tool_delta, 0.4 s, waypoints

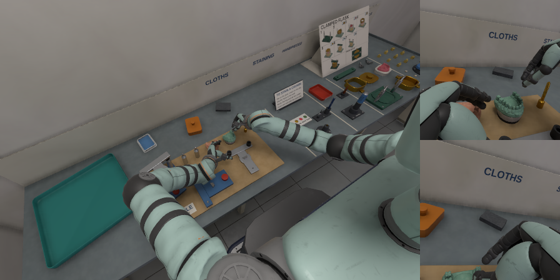R 55 722 596, -47 88 1, 1 0 100, 5, tips 13 27 104, 13 52 105, 6 37 62. L 8 745 489, 69 60 39, 50 -1 -87, 81, tips 12 10 103, 20 -89 104, 6 -88 106. Base. Camera 827, -6 80 59, 100 8 0

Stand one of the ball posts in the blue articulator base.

R500501501500500500501t500500500i500500500m500500500 L497497496504499497491t500487501i500508501m500507499 B500500500
